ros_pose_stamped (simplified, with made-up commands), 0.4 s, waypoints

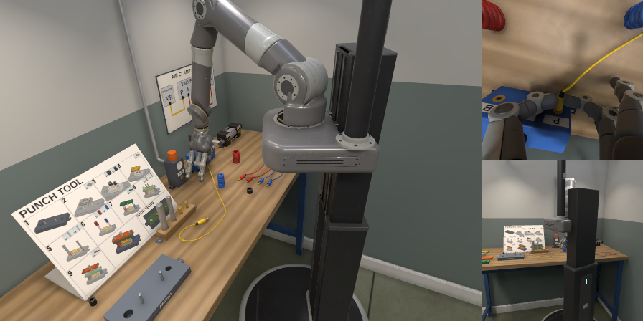R 454 -315 35, 8 -7 -99, 25 97 -5, 6, tips 0 -19 156, 30 94 176, 0 11 158, -30 108 170. Base. Camera 142 785 693, 11 -86 -50, -99 -9 -6
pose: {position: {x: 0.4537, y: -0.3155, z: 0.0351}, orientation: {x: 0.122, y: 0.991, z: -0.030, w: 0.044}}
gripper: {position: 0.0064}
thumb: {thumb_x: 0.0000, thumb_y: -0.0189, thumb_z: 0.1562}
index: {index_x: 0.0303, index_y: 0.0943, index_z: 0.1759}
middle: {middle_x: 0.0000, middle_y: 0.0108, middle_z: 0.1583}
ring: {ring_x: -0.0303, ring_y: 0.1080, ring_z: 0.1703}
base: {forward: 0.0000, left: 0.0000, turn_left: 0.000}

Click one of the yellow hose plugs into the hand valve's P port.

pose: {position: {x: 0.4744, y: -0.3188, z: 0.0358}, orientation: {x: 0.098, y: 0.994, z: -0.031, w: 0.046}}
gripper: {position: 0.0000}
thumb: {thumb_x: 0.0000, thumb_y: -0.0002, thumb_z: 0.1449}
index: {index_x: 0.0303, index_y: 0.0940, index_z: 0.1761}
middle: {middle_x: 0.0000, middle_y: -0.0182, middle_z: 0.1370}
ring: {ring_x: -0.0303, ring_y: 0.1086, ring_z: 0.1698}
base: {forward: -0.0001, left: 0.0000, turn_left: 0.000}
